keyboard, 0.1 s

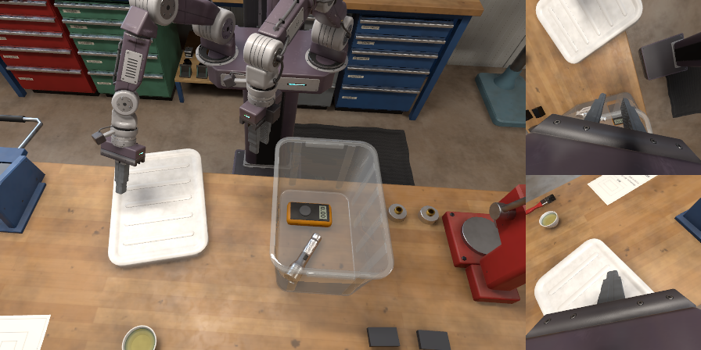R -396 871 544, -19 84 -51, -93 0 36, 0. L 4 714 591, -2 99 -11, 56 10 82, 35. Camera 993, 2 82 57, 100 -2 0

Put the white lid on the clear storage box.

R> a22 f2 s2 q6 L> a20 f16 w1 k3 e5 l3 x13
